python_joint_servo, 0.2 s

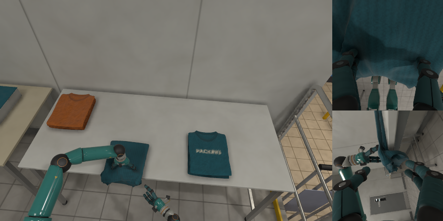R joints 9 60 -13 123 -25 13 -104, 448 -180 13, 65 76 -7, -11 1 -99, 79, tips 0 -49 146, 12 47 147, -12 47 147. L joints 131 31 -107 73 -67 67 -28, 576 -11 27, 5 0 -100, 0 -100 0, 126, tips 0 75 146, 12 -74 146, -12 -74 147. Torso joints 378. Base. Camera -55 -301 1332, 67 4 -74, 10 -99 4
right.servo_j([0.165, 1.050, -0.220, 2.143, -0.432, 0.225, -1.816])
right.gripper.move(0.079)
right.move_thumb(0.000, -0.049, 0.146)
right.move_index(0.012, 0.047, 0.147)
right.move_middle(-0.012, 0.047, 0.147)
left.servo_j([2.287, 0.545, -1.874, 1.266, -1.168, 1.165, -0.489])
left.gripper.move(0.126)
left.move_thumb(0.000, 0.075, 0.146)
left.move_index(0.012, -0.074, 0.146)
left.move_middle(-0.012, -0.074, 0.147)
torso.move(0.378)
base.move(0.000, 0.000, 0.000)

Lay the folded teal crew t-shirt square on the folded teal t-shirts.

right.servo_j([0.187, 0.932, -0.202, 2.065, -0.479, 0.316, -1.902])
right.gripper.move(0.080)
right.move_index(0.012, 0.048, 0.146)
right.move_middle(-0.012, 0.048, 0.147)
left.servo_j([2.286, 0.547, -1.874, 1.267, -1.168, 1.162, -0.489])
left.move_index(0.012, -0.073, 0.147)
left.move_middle(-0.012, -0.073, 0.147)
